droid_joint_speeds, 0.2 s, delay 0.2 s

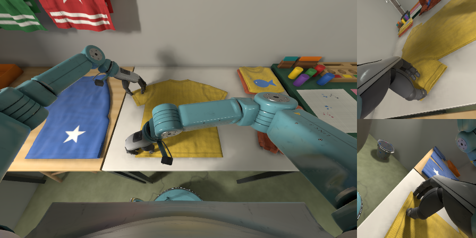R joints 79 7 -90 111 57 -59 15, 324 133 796, 0 0 -100, 0 100 0, 40, tips 15 19 125, 21 74 125, 4 74 125. L joints 81 35 -70 58 103 -65 -59, 635 217 796, 0 -1 -100, -31 95 -1, 39, tips 15 -20 125, 21 -73 126, 4 -74 125. Torso joints 203. Base. Head 0 57. Camera 182 0 1243, 54 0 -84, 0 -100 0

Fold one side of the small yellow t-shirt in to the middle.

[0.00, 0.05, 0.00, 0.03, 0.01, 0.01, -0.02, 0.75, 0.004, 0.015, -0.005, 0.000, -0.019, 0.000, 0.000, -0.021, 0.000, 0.01, -0.03, 0.00, -0.02, -0.01, 0.01, 0.02, 0.77, 0.000, -0.016, 0.000, 0.000, 0.024, 0.005, 0.000, 0.025, -0.002, 0.000, 0.000, 0.000, 0.00, 0.00, 0.00]
